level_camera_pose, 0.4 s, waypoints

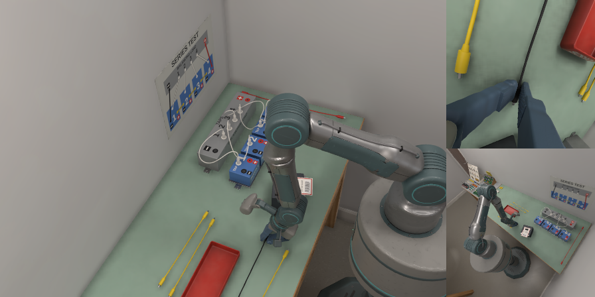R 47 1436 849, -34 93 16, -84 -37 39, 8. Camera 1447, -5 75 66, 100 7 0
R512859462466593516416463539008

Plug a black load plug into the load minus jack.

R515848463468593517416463540005
